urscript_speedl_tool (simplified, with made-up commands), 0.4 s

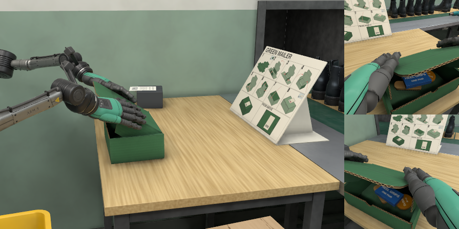R -185 347 1057, -18 78 59, 92 -9 39, 28, tips 50 105 75, 26 143 97, 3 153 103, -18 145 98, -40 123 85. L -225 348 1237, 11 79 -60, -99 8 -7, 28, tips 52 -105 75, 27 -143 97, 4 -152 103, -18 -145 98, -40 -123 85. Base. Camera 1211, 0 29 96, 100 0 0

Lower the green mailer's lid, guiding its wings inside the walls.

right: speedl(in_tool([-0.004, 0.000, -0.006, 0.12, -0.20, -0.11]), a=5)
right: rq_move(168)
right: set_thumb([0.012, -0.005, -0.001])
right: set_index([0.000, 0.000, 0.000])
right: set_middle([0.001, 0.003, -0.003])
right: set_ring([0.000, 0.000, 0.000])
right: set_little([0.000, 0.000, 0.000])
left: speedl(in_tool([-0.003, 0.000, -0.007, -0.13, -0.20, 0.10]), a=5)
left: rq_move(170)
left: set_thumb([0.015, 0.006, -0.004])
left: set_index([0.000, 0.000, 0.000])
left: set_middle([0.000, -0.003, -0.003])
left: set_ring([0.000, 0.000, -0.003])
left: set_little([0.000, 0.000, 0.000])
set_base([0.000, 0.000, 0.000])
